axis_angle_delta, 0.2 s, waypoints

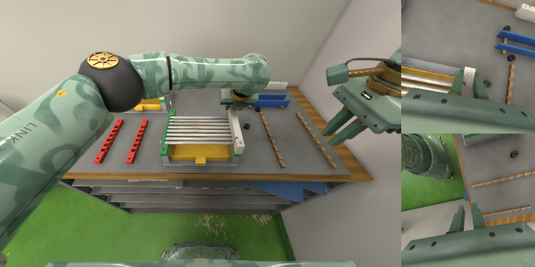R 373 -300 218, 0 0 -100, 100 -1 0, 17. L 601 -121 119, 50 1 -87, -1 -100 -1, 21. Base. Head 0 50. Camera 183 0 455, 64 0 -77, 0 -100 0

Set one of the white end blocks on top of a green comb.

right position: 0.0 2.0 0.0
left position: 0.0 0.0 0.0; rotation: -0.74 0.66 0.11 0.6; gripper: 3.5
base: 0.0 0.0 0.0
